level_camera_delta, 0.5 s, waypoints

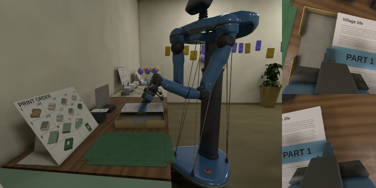R 11 313 1258, -49 87 6, 8 -2 100, 0. L -6 312 1033, -50 87 2, 7 1 100, 0. Base. Camera 395, -1 19 98, 100 4 0

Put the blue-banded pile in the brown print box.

R500498497497499501501 L500498509502501500500 B500500501
